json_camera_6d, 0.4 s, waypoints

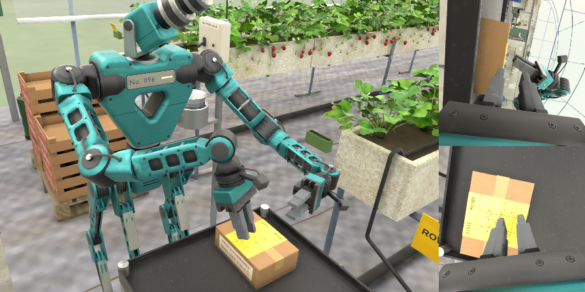R 61 193 854, 26 93 26, -55 37 -75, 20. L 193 165 972, -63 33 -70, 5 -89 -46, 27. Camera 1517, 5 -88 -46
{"right": {"position": [0.061, 0.193, 0.854], "rotation": [0.789, -0.055, -0.612, -0.555, 0.365, -0.748], "gripper": 0.020}, "left": {"position": [0.193, 0.165, 0.972], "rotation": [0.775, 0.324, -0.542, 0.046, -0.885, -0.463], "gripper": 0.027}}

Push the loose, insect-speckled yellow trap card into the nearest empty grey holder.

{"right": {"position": [0.068, 0.196, 0.856], "rotation": [0.788, -0.058, -0.613, -0.555, 0.366, -0.747], "gripper": 0.020}, "left": {"position": [0.191, 0.178, 0.968], "rotation": [0.775, 0.325, -0.543, 0.048, -0.886, -0.462], "gripper": 0.027}}
